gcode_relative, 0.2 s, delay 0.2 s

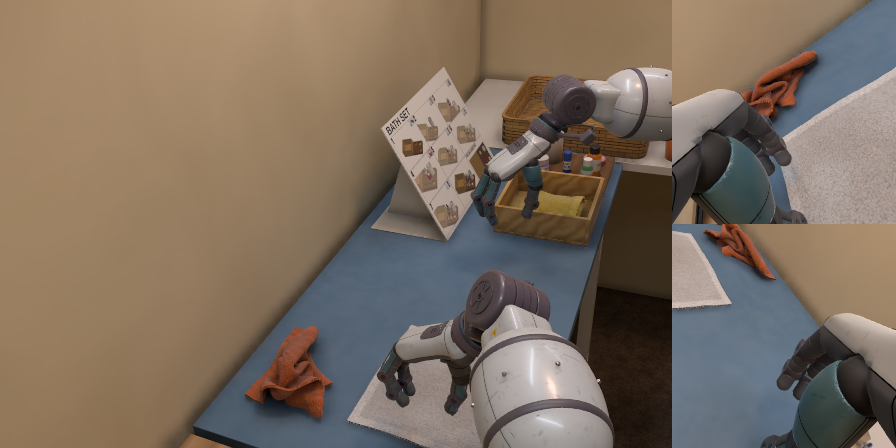R 591 -360 935, 0 1 -100, 85 53 1, 52, tips 21 21 153, 30 94 155, 6 94 154. L 605 148 885, 2 0 -100, -100 7 -2, 52, tips 21 -22 153, 30 -94 155, 6 -95 154. Camera 343 943 1693, 38 -77 -50, -91 -40 -8

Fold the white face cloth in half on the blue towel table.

T1 G91 G1 X-0.1 Y38.6 Z-4.2 A-0.2 B-0.1 C-5.1 S52.6
T2 G91 G1 X-0.3 Y-0.3 Z-3.7 A0.0 B0.0 C0.0 S52.2
